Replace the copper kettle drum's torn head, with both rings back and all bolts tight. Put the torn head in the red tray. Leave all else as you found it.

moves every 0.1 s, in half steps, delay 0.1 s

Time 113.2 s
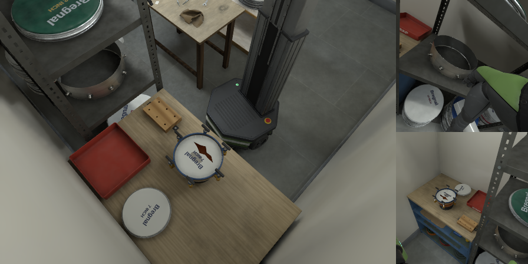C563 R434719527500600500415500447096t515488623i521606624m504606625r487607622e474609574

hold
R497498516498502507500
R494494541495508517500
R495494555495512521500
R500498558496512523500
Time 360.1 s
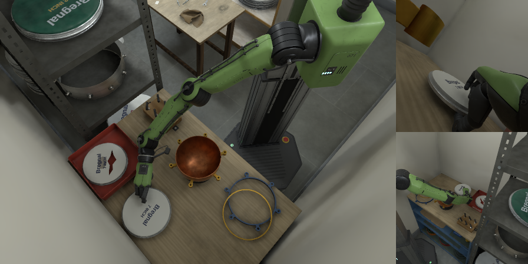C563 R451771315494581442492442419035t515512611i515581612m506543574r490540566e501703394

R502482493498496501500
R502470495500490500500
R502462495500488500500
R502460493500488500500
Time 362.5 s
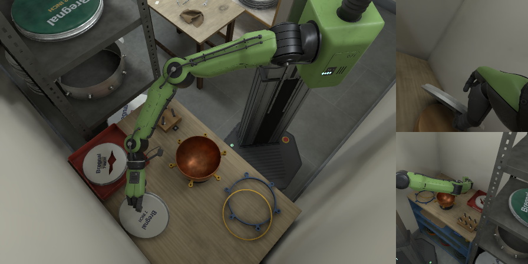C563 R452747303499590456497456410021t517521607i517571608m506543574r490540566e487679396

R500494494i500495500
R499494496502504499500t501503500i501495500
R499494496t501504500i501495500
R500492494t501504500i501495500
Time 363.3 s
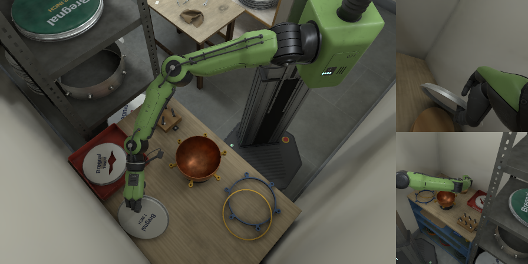C563 R451744301497591458494458409007t517529607i518559608m506543574r490540566e486675395

R501492491500504500500t500504500i501495500
R501490491500504500500t500504500i501495500
R500490489500504500500t500504499i500496499
R500490489500506500500t500504499
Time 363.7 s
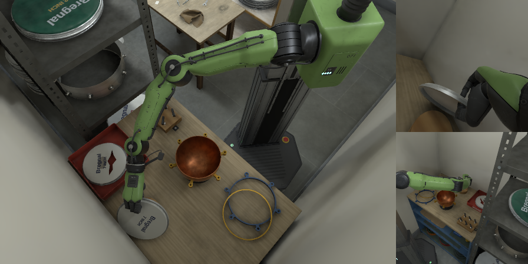C563 R451742299496591459492458409000t517534607i519553608m506543574r490540566e486674395

R500494494t500504500
Rt500504500i500499500
R500500500t500500499
Rt501502497i501497498m500500499r500500499
Rt501504497i501495497m500500497r500500497
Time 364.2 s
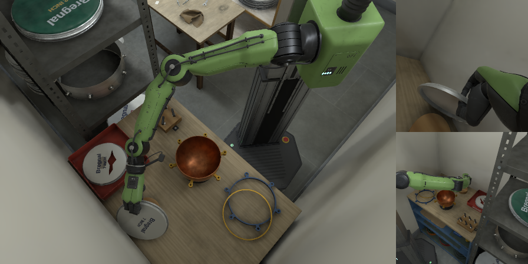C563 R451741298496591459489458410000t517537607i519552608m506543574r490540566e486673394

Rm500500497
R502500499m500500497r500500497
Rm500500497r500500497
R502498499m500500497
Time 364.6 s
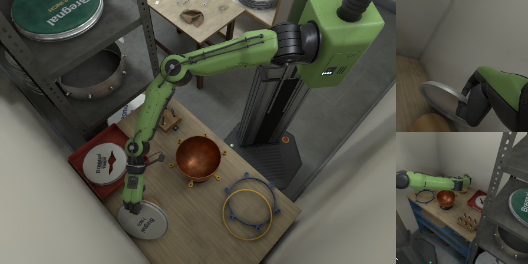C563 R451741298495591458489458410000t518537606i519551607m506543570r490540562e486673394

Rm500500497r500500497
hold
Rm500500497r500501497
R502498493498504501500
R501494478494512502500
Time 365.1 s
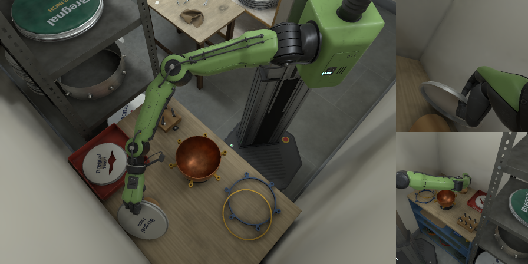C563 R451741297496591459490458410000t518537606i519551607m506543566r490541558e486673394

R499488475494514502500m500501498r500501499
R499480481498508501500
R500480489502502499500
R501488497
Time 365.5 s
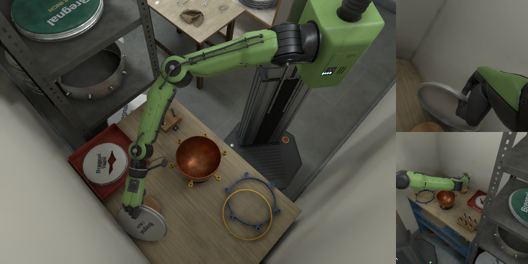C563 R451739293492590457483456412000t518538606i519551607m506544563r490542557e486674393

hold
hold
hold
R500496500
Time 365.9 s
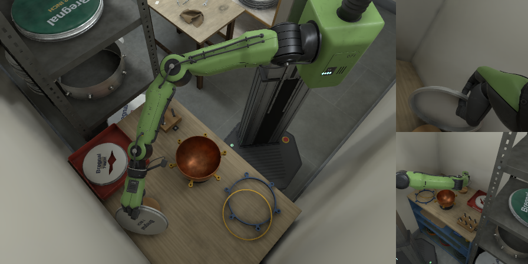C563 R451737293492590457483457411000t518538606i519551607m506544563r490542557e485672393

R500484500e500486500
R501466502e500468500
R503452501e500454500
R503444501e499446498
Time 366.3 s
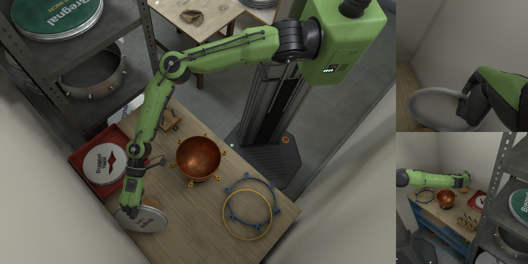C563 R451733293492590457483457411000t518538606i519551607m506544563r490542557e485668393

R503444501e499444496
R501450502e499450498
R501454504e500456500
R503462503e501466504
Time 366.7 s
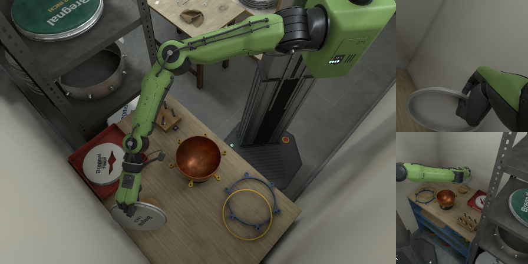C563 R451722293492590458483457411000t518538606i519551607m506544563r490542557e485657392

R503476503e503480501
hold
hold
hold
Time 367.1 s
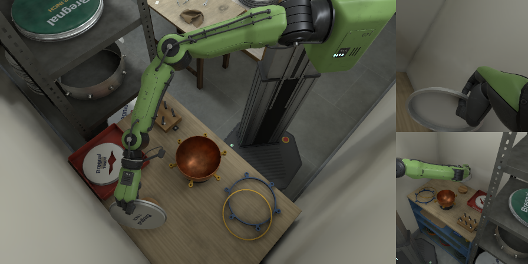C563 R451718293492590457483457411000t518538606i519551607m506544563r490542557e485652393

R499498498
hold
R505498496500502500500
R511500490500510500500
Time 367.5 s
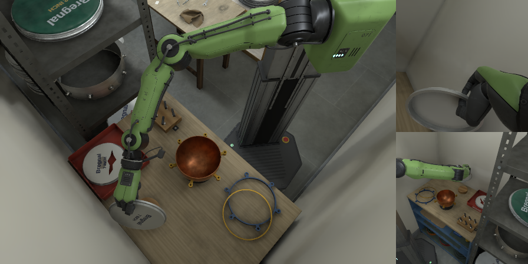C563 R451717293492590457483457412000t518538606i519551607m506544563r490542557e485652393

R516502486502514499500
R519500487502516499500
R523498487502520499500
R532494488501528502500i501495498m500501500r500501499
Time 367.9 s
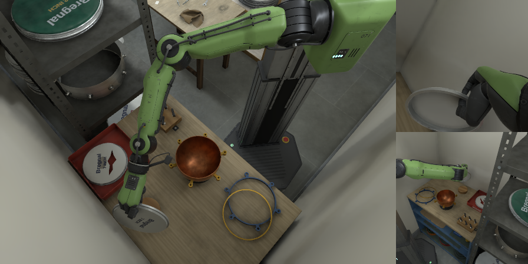C563 R454718290488591459474458413000t518538606i519551607m506544563r490542557e485651393

R538490488499532503500
R542486491497534503500
R542486493495532504500
R545482490495532504500
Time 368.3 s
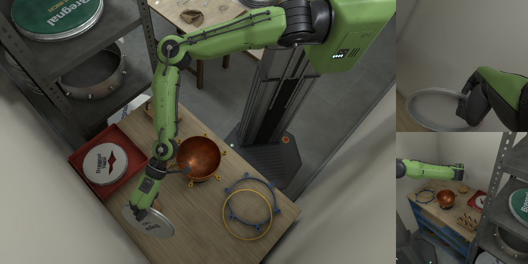C563 R462716288477590462455456422000t518538606i520550608m506545563r490543556e485652393

R550480486497530503500
R556478484501528502500
R566474478504522499500
R580470469506516493500
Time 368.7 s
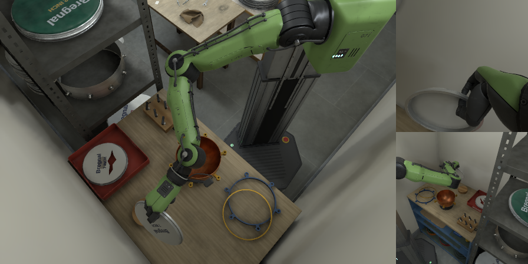C563 R472712285468589467440454434000t518538606i520550608m506545563r490543556e491667392

R589468463509510490500
R591466464511504490500
R581466470509498490500
R564472477505496492500
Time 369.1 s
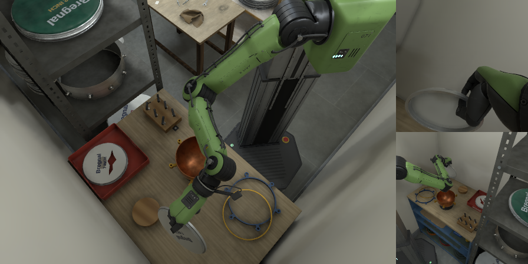C563 R489706279472592474434462436000t518538606i520550608m506545563r490543556e504684380

R551476481504496494500
R546478485504496494500
R534484490502496495500
R517492494501498497500
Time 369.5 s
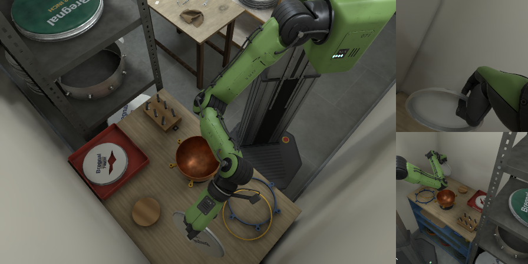C563 R502700274478595477434468432000t518538606i520550608m506545563r490543556e513689371

hold
hold
hold
hold
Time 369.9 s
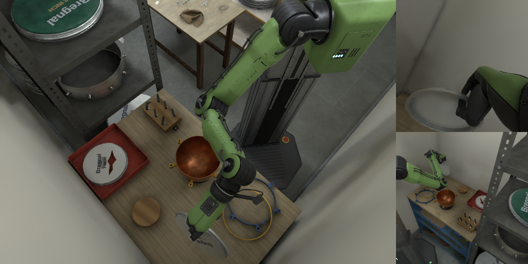C563 R503700274479595478434469432000t518538606i520550608m506545563r490543556e514690369

B500500497
B500500487
B500500473
Rt500504499i501495496 B500500458
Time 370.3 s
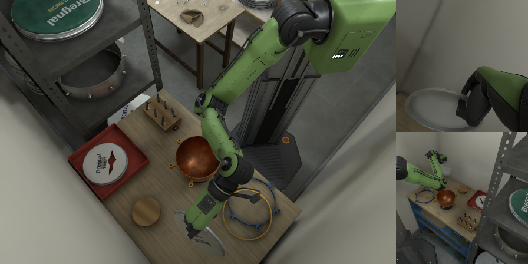C563 R500700276478595478432469433000t518538606i520550608m506545563r490543556e513690370

R497500503 B500500446
R497500503500500500500 B500500436
B500500430
R501498502 B500500426
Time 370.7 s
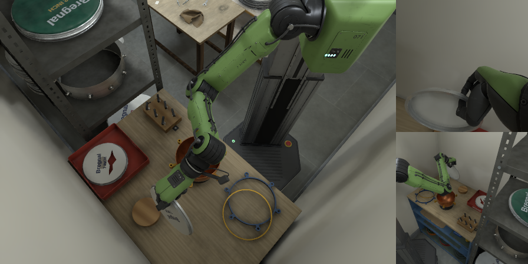C563 R477700296474595482422469445000t517538606i520550607m506545563r490543556e506689385

B500500425
B500500426
B500500431
B500500439
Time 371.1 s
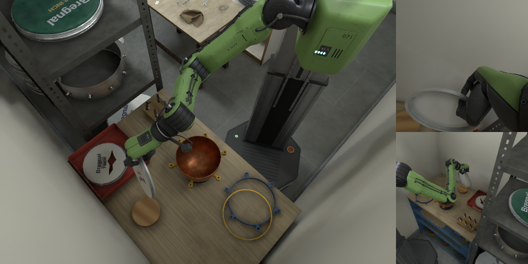C563 R452700328471595488412469464000t517538606i520550607m506545563r490543556e501689409

B500500450
B500500462
R501498497 B500500476
B499500490
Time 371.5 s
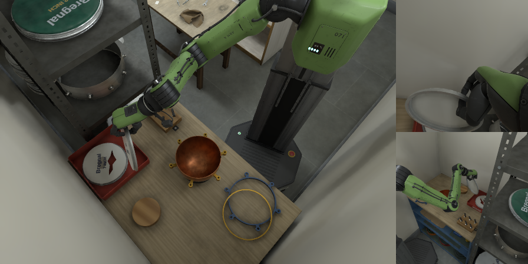C563 R441700351470595492408469476000t517538606i520550607m506545563r490543556e500689425

R503500497 B493500499
B480500501
R503496503 B466500501
B454500501
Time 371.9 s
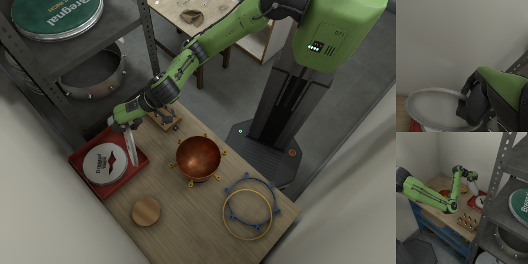C563 R442701355470595493408469477000t517538606i520550607m506545563r490543556e502690430

B445500500
B440500500
B439500500
B440500501
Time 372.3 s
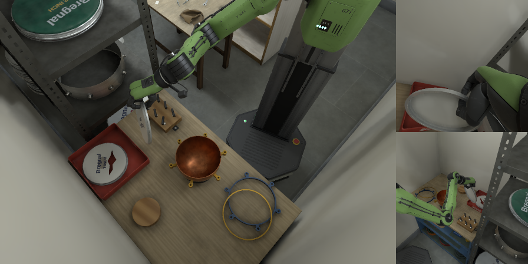C563 R453700378470595492408469477000t517538606i520550607m506545563r490543556e511690450

B445500500
B453500500
B465500500
B479500500
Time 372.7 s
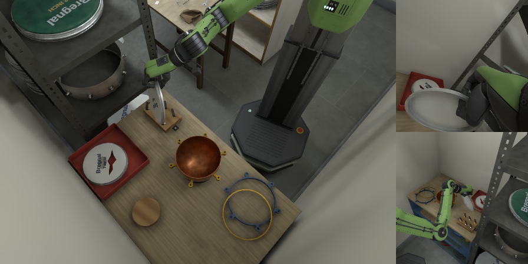C563 R463699399470595492408469477000t517538606i520550607m506545563r490543556e521690471

hold
hold
hold
hold
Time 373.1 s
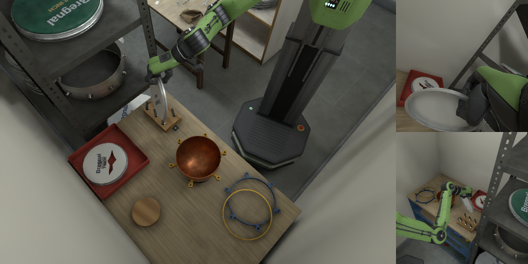C563 R464700400470595492408469477000t517538606i520550607m506545563r490543556e524690476

hold
hold
Rt502504499
hold
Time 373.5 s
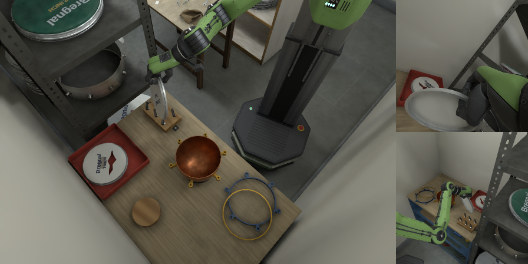C563 R464699401470595492408469477000t517538606i520550607m506545563r490543556e524690476

hold
hold
R502492482499496498500
R503486461499494496500
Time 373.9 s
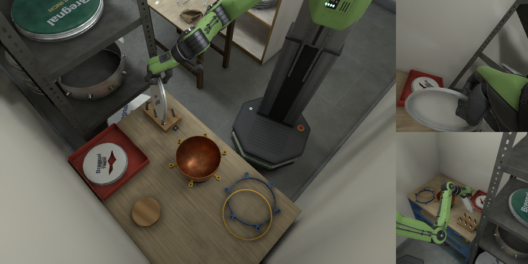C563 R464700401470595492408469477000t518537607i520550607m506545563r490543556e524690476

R504482452501492496500
R506482451501490496500
R511472436499486496500
R517460419498482494500
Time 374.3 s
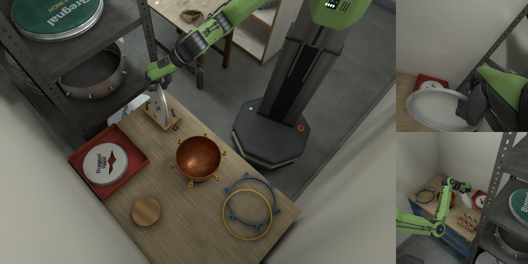C563 R465696390474596490409472471000t518537607i520550607m506545563r490543556e525690466

R522452409498480494500
R526450408499478496500
R530446412499478498500
R532442418497478499500
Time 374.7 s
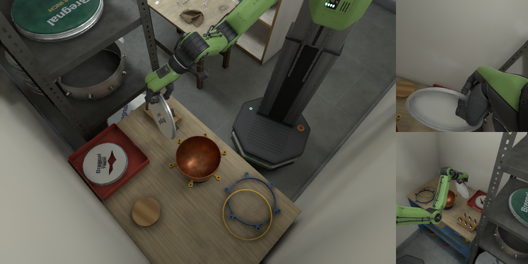C563 R470686371479597486413475457000t518537607i520550607m506545563r490543556e527687446

R535440421498478501500
R538436422499476503500
R541434425499476503500
R542434429497476503500
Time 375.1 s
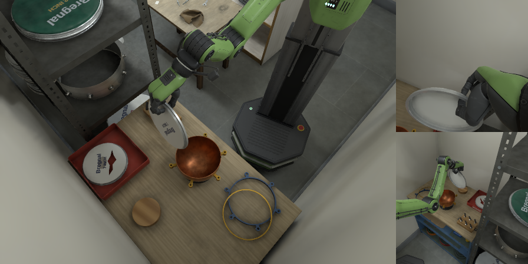C563 R476675356482597482421475445000t518537607i520550607m506545563r490543556e531679430

R544432435498476505500
R546430439498476507500t501504498i500496497
R540442451498482505500
R531454463499486504500
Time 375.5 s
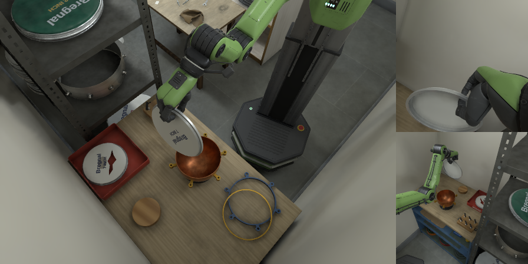C563 R486659340482596478434471431000t518537607i519550607m506545563r490543556e535670417

R528462471499488504500
R525466474499488503500
R515478484499494503500
hold
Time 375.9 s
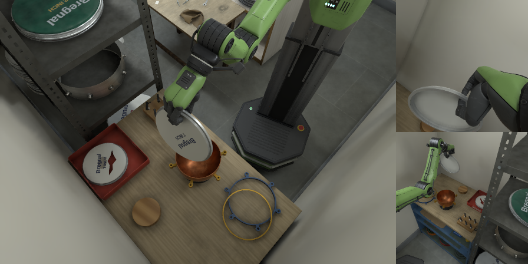C563 R491651334481595476441469426000t518537607i519550607m506545563r490543556e538664411

R502498499
hold
hold
R502500499500500500500
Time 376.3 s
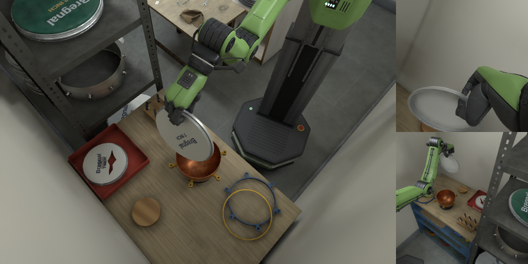C563 R491650334481595476441469425000t518537607i519550607m506545563r490543556e538663411

hold
hold
hold
R501502502
R501510502e500510500
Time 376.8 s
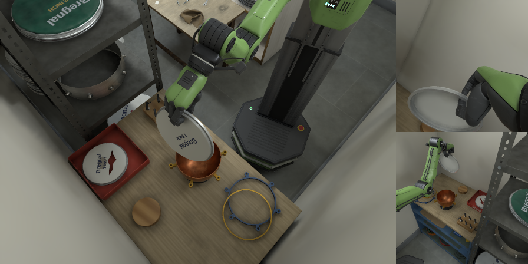C563 R491651334481595476441469425000t518537607i519550607m506545563r490543556e538663411

R500520500e500522500
R500532500e499532498
R500540500e500540500
R500550500e501546502
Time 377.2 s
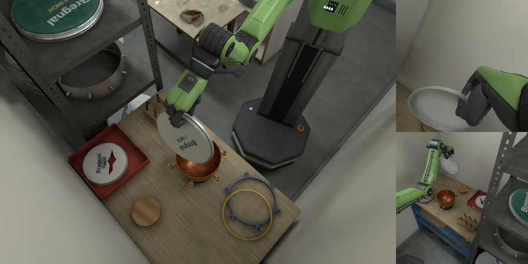C563 R492655334481595476441469425000t518537607i519550607m506545563r490543556e538667411

R502550499e501548504
R502542499e500542500
R502540499e500542500
R500542500e500542500
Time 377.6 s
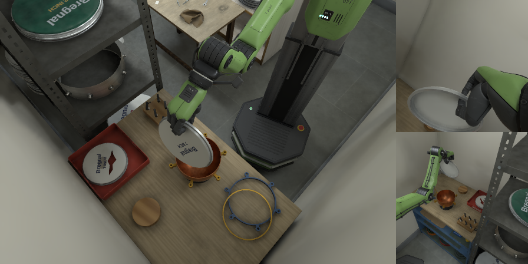C563 R492665334481595476441469425000t518537607i519550607m506545563r490543556e539677411

R500542500e500542500
R500540500e500542500
R501542502e500542500
R501540502e500540500
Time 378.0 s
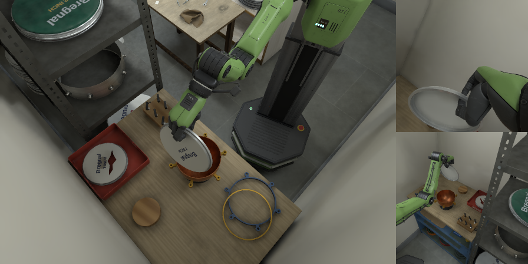C563 R491674334481595476441469425000t518537607i519550607m506545563r490543556e539686411

R500536500e500538500
R500538500e500538500
R502538499t500505497e500538500
R502538499e500538500
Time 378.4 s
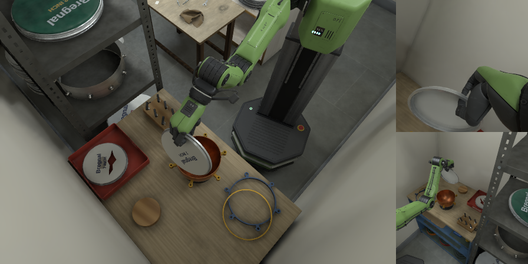C563 R491683334481595476441469425000t518537607i519550607m506545563r490543556e539695411

R500538500e500538500
R500536500e500538500
R500536500e499538498
R500542500e500542500
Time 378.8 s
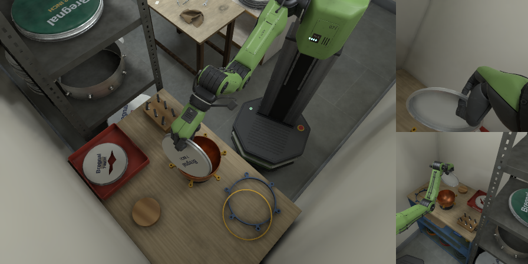C563 R491691334481595476441469425000t518538606i519550607m506545563r490543556e539703411

R500542500e500542500
R501534502e499538498
R503524501e499530496
R502512499e499518498
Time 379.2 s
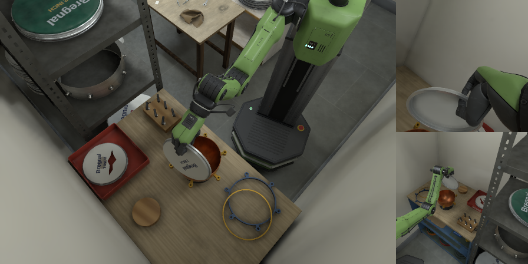C563 R491700334481595476441469425000t518538606i519550607m506545563r490543556e538712411

hold
R500500500
hold
hold
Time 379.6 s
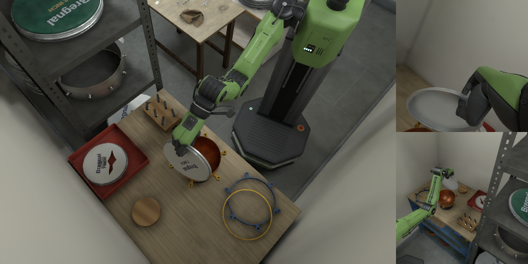C563 R492701334481595475441469425000t518538606i519550607m506545563r490543556e538714411

hold
R498512482500498500500
R497522467500496500500
R499530473
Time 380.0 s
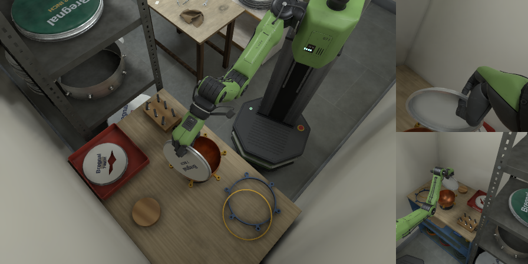C563 R491702333481595475441469425000t518538606i519550607m506545563r490543556e539713410

R502532495
R519530529493500505500
R533522556487502511500
R537518561481500513500
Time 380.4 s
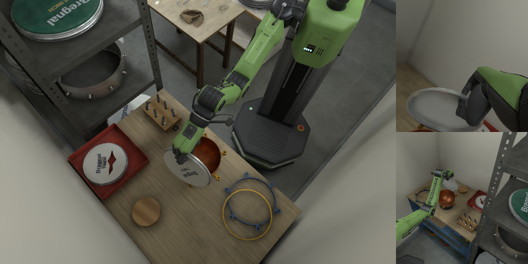C563 R492708331480594474443467425000t518538606i519550607m506545563r490543556e540719412

R533518554478500516500
R530522547475498518500
R528526543473496520500
R526528542473494520500
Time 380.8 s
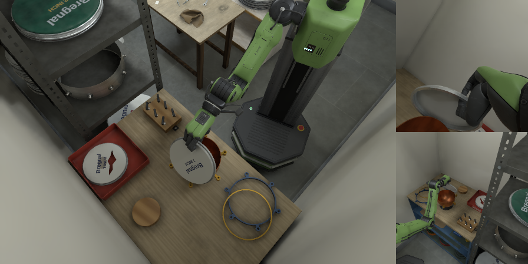C563 R498712341471588462447452430000t518538606i519550607m506545563r490543556e543738425

R526530542473494519500
R526534537481494513500
R524536536490494508500
R522540532494496502500
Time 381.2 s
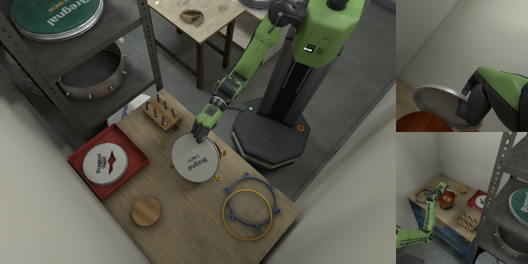C563 R504718351461573443459431440000t518538606i519550607m506545563r490543556e547752443

R519544529
R519546527500496500500
R517546524502496499500
R514544520
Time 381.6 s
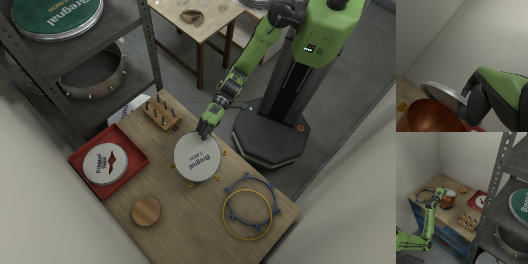C563 R508727357461570440462429441000t518536607i519551607m506545563r490543556e550757456

R512540515502496499500
R511536513i500496500
R510528511
R507518506
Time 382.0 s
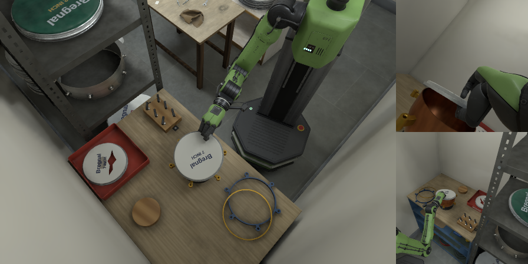C563 R510735360462570439463429440000t518533609i520551605m506545563r490543556e552760464

R506508504t501509495m500499501r500499501
hold
hold
R502498493t501509495i501495499m500500502r500500502
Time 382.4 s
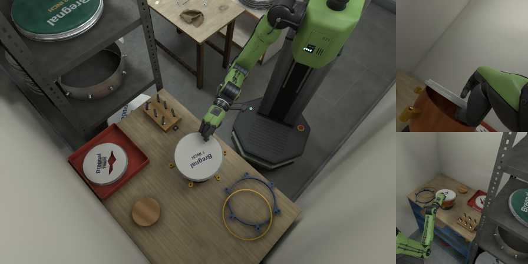C563 R510737361463570439464429440001t517533609i519553607m506544564r490542556e553760466

R500496483t500505496i500500499r500499503
R502500487t500497499i499510501m500500504r500499505
R500506494502500499500t500492498i498516501m500499508r500499506
R501506502t500490499i498515501r500499506
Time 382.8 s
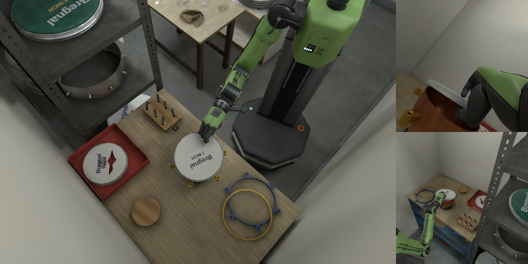C563 R510737359463571440463429440003t517533607i519558607m507544567r490541561e553760463

R504504505t500491500m500500505
R507502506t500493500
R507504506
R505506509500500500500
